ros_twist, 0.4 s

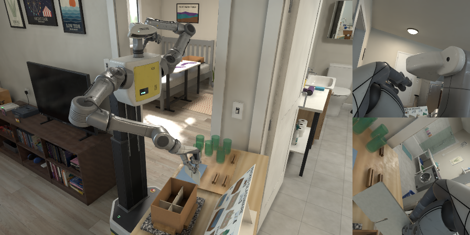R 677 -274 213, 42 0 -91, 31 94 14, 0, tips 18 46 134, 18 58 135, 7 49 68, -11 47 60. L 52 90 679, 36 -80 -48, -88 -11 -47, 104, tips 9 10 133, 25 -112 135, 6 -113 135, -11 -113 131. Camera 1195 -1059 904, -57 71 -41, 78 63 0

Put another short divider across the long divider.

right_twist: {linear: {x: -0.033, y: -0.154, z: -0.002}, angular: {x: 0.00, y: -0.01, z: 0.57}}
right_gripper: {position: 0.000}
right_thumb: {thumb_x: 0.000, thumb_y: 0.000, thumb_z: 0.000}
right_index: {index_x: 0.000, index_y: 0.000, index_z: 0.000}
right_middle: {middle_x: 0.000, middle_y: 0.000, middle_z: 0.000}
right_ring: {ring_x: 0.000, ring_y: 0.000, ring_z: 0.000}
left_twist: {linear: {x: 0.000, y: 0.001, z: 0.000}, angular: {x: 0.00, y: 0.00, z: 0.00}}
left_gripper: {position: 0.104}
left_thumb: {thumb_x: 0.000, thumb_y: 0.000, thumb_z: 0.000}
left_index: {index_x: 0.000, index_y: 0.000, index_z: 0.000}
left_middle: {middle_x: 0.000, middle_y: 0.000, middle_z: 0.000}
left_ring: {ring_x: 0.000, ring_y: 0.000, ring_z: 0.000}
